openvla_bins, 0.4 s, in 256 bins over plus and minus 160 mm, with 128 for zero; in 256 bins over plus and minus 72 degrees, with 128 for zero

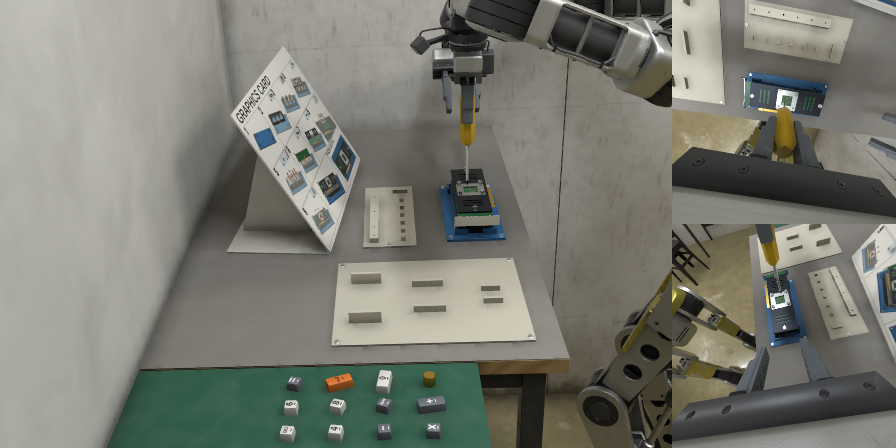R 255 -238 1654, 1 95 -30, -100 4 7, 44. L 235 -197 1471, 7 89 46, 13 -46 88, 22. Base. Camera 722, -7 -89 -46

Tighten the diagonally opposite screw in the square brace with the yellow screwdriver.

128 128 128 128 128 128 101 120 133 123 123 62 94 1 128 128 128
